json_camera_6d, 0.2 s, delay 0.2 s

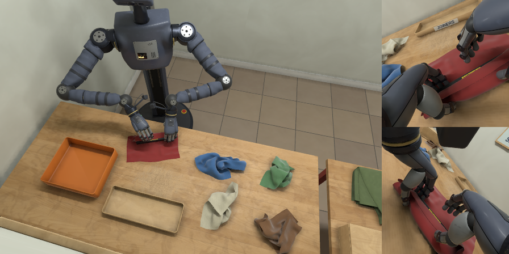R -238 40 1349, 20 68 71, 55 52 -65, 49, tips 15 15 124, 21 79 126, 4 79 125, -13 79 121, -28 80 109. L -143 53 1386, -20 55 81, -11 -84 54, 37, tips 15 -18 124, 21 -70 126, 4 -70 126, -12 -70 121, -28 -65 109. Base. Camera 1219, -1 -53 -85
{"right": {"position": [-0.238, 0.040, 1.349], "rotation": [0.811, -0.520, 0.269, 0.551, 0.523, -0.650], "gripper": 0.049, "thumb": [0.015, 0.015, 0.124], "index": [0.021, 0.079, 0.126], "middle": [0.004, 0.079, 0.125], "ring": [-0.013, 0.079, 0.121], "little": [-0.028, 0.080, 0.109]}, "left": {"position": [-0.143, 0.053, 1.386], "rotation": [-0.973, -0.020, -0.230, -0.109, -0.838, 0.535], "gripper": 0.037, "thumb": [0.015, -0.018, 0.124], "index": [0.021, -0.070, 0.126], "middle": [0.004, -0.070, 0.126], "ring": [-0.012, -0.070, 0.121], "little": [-0.028, -0.065, 0.109]}, "base": [0.000, 0.000, 0.000]}

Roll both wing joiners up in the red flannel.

{"right": {"position": [-0.224, 0.042, 1.356], "rotation": [0.761, -0.557, 0.332, 0.613, 0.454, -0.646], "gripper": 0.048, "thumb": [0.015, 0.015, 0.124], "index": [0.021, 0.079, 0.126], "middle": [0.004, 0.079, 0.125], "ring": [-0.013, 0.079, 0.121], "little": [-0.028, 0.080, 0.109]}, "left": {"position": [-0.144, 0.053, 1.386], "rotation": [-0.973, -0.018, -0.231, -0.111, -0.839, 0.533], "gripper": 0.022, "thumb": [0.017, -0.041, 0.119], "index": [0.021, -0.058, 0.123], "middle": [0.004, -0.063, 0.124], "ring": [-0.013, -0.068, 0.121], "little": [-0.028, -0.065, 0.109]}, "base": [0.000, 0.000, 0.000]}
